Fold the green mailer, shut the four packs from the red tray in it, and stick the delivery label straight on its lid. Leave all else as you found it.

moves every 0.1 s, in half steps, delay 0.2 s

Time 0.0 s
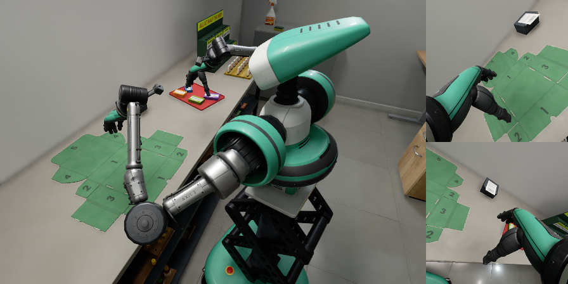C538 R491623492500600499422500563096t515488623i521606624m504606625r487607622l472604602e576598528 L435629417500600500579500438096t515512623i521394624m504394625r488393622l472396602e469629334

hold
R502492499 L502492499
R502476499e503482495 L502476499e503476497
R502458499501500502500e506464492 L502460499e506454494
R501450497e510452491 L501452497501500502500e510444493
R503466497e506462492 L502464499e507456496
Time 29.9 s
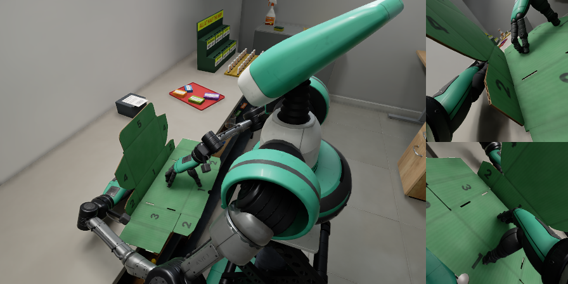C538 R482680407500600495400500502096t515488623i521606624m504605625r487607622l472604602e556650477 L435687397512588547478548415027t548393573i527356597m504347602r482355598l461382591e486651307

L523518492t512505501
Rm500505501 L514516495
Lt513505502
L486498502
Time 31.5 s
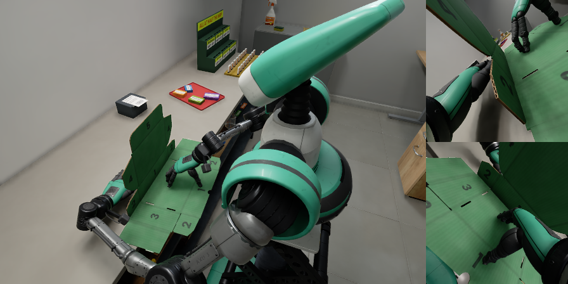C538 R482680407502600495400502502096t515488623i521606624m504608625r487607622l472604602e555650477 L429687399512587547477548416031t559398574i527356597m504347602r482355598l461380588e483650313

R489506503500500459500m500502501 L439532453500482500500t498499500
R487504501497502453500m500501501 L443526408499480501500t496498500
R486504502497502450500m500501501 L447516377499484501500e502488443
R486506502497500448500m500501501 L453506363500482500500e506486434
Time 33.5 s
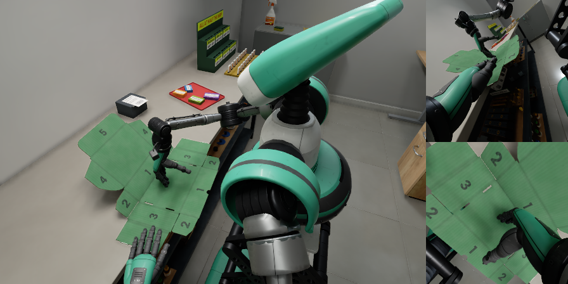C538 R475671407563577495423564502096t516488623i521603625m504603626r488607621l472604602e525637465 L473687331499589546498545411030t555396574i527356597m504347602r482355598l461379588e545635264

L622512483504508499500e630522576
Rm500516498 L599510489504506499500e603522579
Rm499516497 L555508494e558512550
Rm499517497r500499500 L520506498e519508520
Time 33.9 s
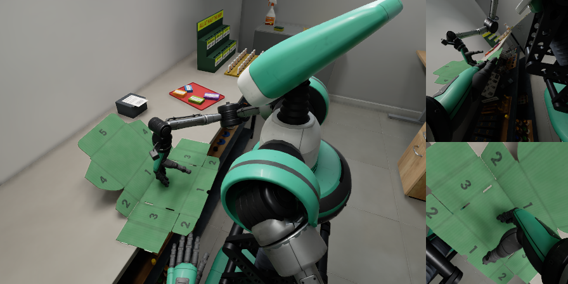C538 R475671407563577495423564502096t516488623i521602626m504604626r488608621l472604602e525637465 L498689327501588548494548413030t556396574i527356597m504347602r482355598l461379588e571637276

hold
Rm499517497
Rm500518497
Rm500519496
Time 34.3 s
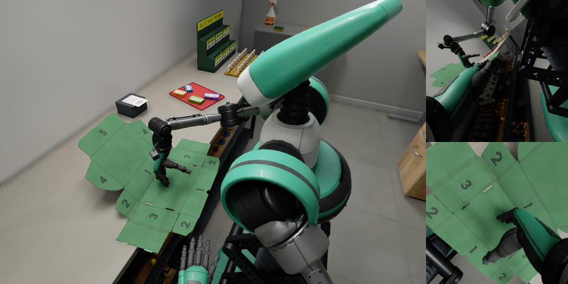C538 R475671407564577495423564502096t516488623i521602626m504604626r488607621l472604602e525638465 L501689327503587549494549413030t556396574i527356597m504347602r482355598l461379588e574638279

Rm500519496 L498500504
Rm500520496
hold
Rm500520496
Rm500521496
hold
Rm500522495
hold
Rm500522495
Rm500523495
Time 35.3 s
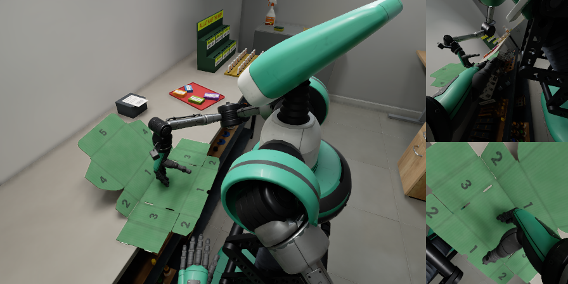C538 R475671407564577495423564502096t516488623i521602626m504605625r488607621l472604602e525637465 L501689327503587549494549413030t556396574i527356597m504347602r482355598l461379588e573638279

hold
Rm500523494
hold
Rm500523494
hold
Rm500524494
hold
hold
hold
hold
Rm500524493
Rm500525493
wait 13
Rm500525493
hold
hold
hold
hold
hold
hold
hold
Rm500526493
hold
hold
hold
Rm500526492
L503508509
L515528530
L530546552
L541560569
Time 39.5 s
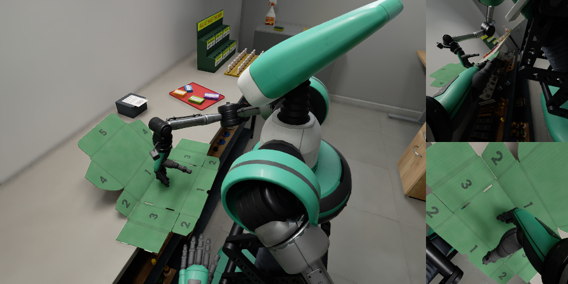C538 R475671407564577495423564502096t516488623i521602626m504606625r488607621l472604602e525638465 L503692330503587549494549413030t556396574i527356597m504347602r482355598l461379588e574639280

L542562579500502500500
L533556590
L517542599
Rm500525493 L499522609
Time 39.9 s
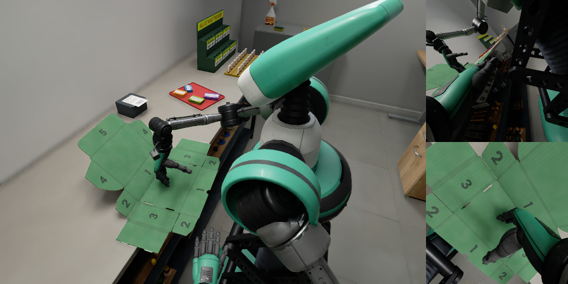C538 R475671407564577495423564502096t516488623i521602626m504606625r488607621l472604602e525638465 L511704345503587549493549413030t556396574i527356597m504347602r482355598l461379588e578642287

L486504607
L480496599e469534513
R503520503497502491500 L484490579e465524495
L493476551e479508490
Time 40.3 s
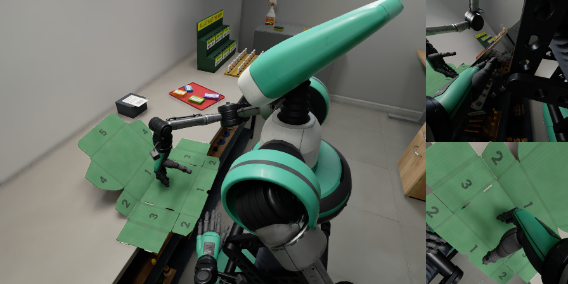C538 R475671407564577495423564502096t516488623i521602626m504606625r488607621l472604602e525637465 L510707367503588548493548413030t556396574i527356597m504347602r482355598l461379588e574649292

L501464527
Rm500525493 L500454511
L494450506l499498496
L487448504
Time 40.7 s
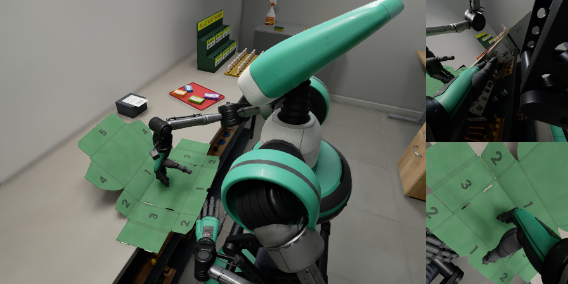C538 R475671407564577494423564502096t516488623i521602626m504606625r488607621l472604602e526637465 L510701374504587548493549413030t556396574i527356597m504347602r482355598l461379588e571650290

L479448507l499497495
L470452509l499497495
L461458512l499496493
Rm500524494 L454468513l498495491
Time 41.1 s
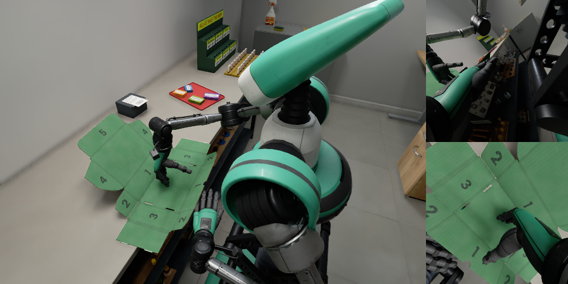C538 R475671407564577494423564502096t516488623i521602626m504606625r488607621l472604602e526637465 L507691375504588548493548413030t556396574i527356597m504347602r482355598l462381591e569651288

L450476514l497494491
L450486514l496495491e457532516
R507522502499500496500 L453496514500500500500l496497494
R513524502500500506500e515500522 L454506513l495498495
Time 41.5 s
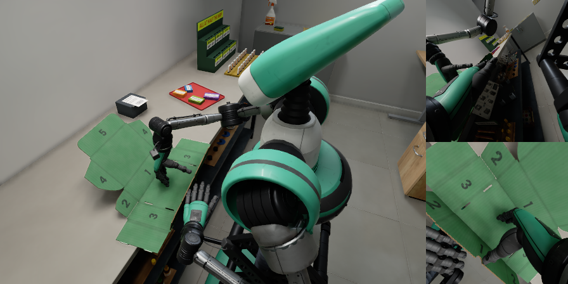C538 R475671407563577494423564502096t516488623i521602626m504606625r488607621l472604602e526637465 L498686378503587548492548413030t556396574i527356597m504347602r482355598l463378585e560656290

R518528502500500514500m500523494e526496536 L459510512
R521530502501498521500e536502538 L464512509l494498497
R521532502501498524500 L472514508
R521534502499500525500 L480512505l495499500
